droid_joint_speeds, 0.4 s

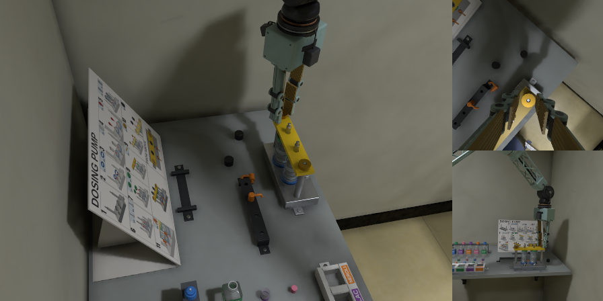R joints 71 43 89 0 48 167, 312 -808 168, 0 0 -100, -85 -53 0, 37. Torso joints 167. Base. Camera 658 -42 885, -18 -66 -73, -98 22 4

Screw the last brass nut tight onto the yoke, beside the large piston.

[0.00, 0.00, 0.00, -0.01, 0.00, -1.44, 0.79, 0.000, 0.000, 0.000, 0.000]
